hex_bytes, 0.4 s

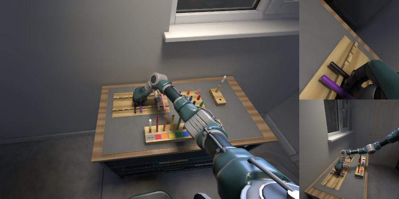R -58 680 498, -1 99 12, -99 0 -11, 7, tips 15 36 124, 24 58 125, 6 58 125, -10 40 60, -21 40 54. Base. Head -10 52. Camera 716, 0 79 61, 100 0 0

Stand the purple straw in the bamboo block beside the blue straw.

8347656447758BD892FFF80080080080080080080080080080180B7EF7FC80A7F3800800800800800
